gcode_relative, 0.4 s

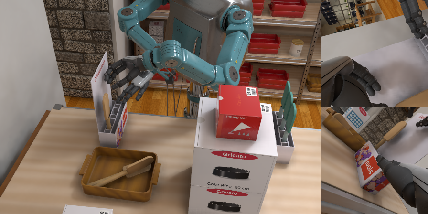R 512 156 1156, 39 4 -92, 88 27 39, 30, tips 56 104 74, 27 143 97, 4 153 102. L 654 249 1368, 86 -8 -50, 9 100 0, 26, tips 15 -27 124, 21 -67 125, 4 -67 125. Camera 1095 1087 2041, -47 -61 -64, -80 61 0

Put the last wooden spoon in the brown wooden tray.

T1 G91 G1 X0.0 Y0.0 Z0.0 A0.0 B0.0 C0.0 S27.3
T1 M100 (middle) -0.9 -0.4 0.1
T2 G91 G1 X10.3 Y2.1 Z-13.2 A0.0 B0.0 C0.0 S25.9
